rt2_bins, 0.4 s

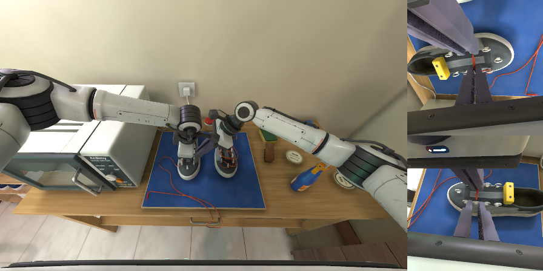R 485 18 119, -4 59 -81, 100 0 -6, 13. L 483 78 108, 22 16 -96, -98 3 -22, 4. Base. Head 0 49. Camera 148 0 609, 66 0 -75, 0 -100 0

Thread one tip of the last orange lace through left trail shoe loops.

0 129 113 113 150 127 131 212 127 128 126 134 128 128 254 128 128 128 128 128
